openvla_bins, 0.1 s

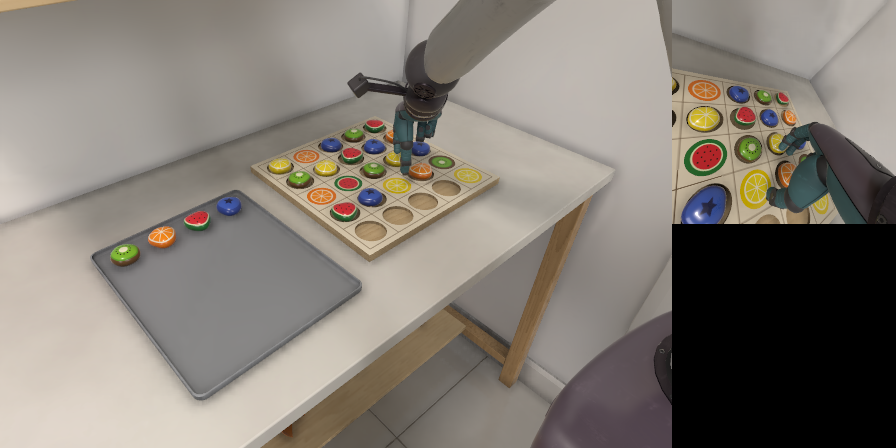R 122 -123 869, 0 78 63, 5 -63 78, 56, tips 14 11 124, 24 81 126, 6 82 126, -10 42 59, -22 40 54. Camera 1256, 0 -78 -62

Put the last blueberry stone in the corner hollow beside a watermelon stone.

109 131 124 128 128 128 150 128 128 128 128 128 128 128 128 128 128 128 128 128 128 128
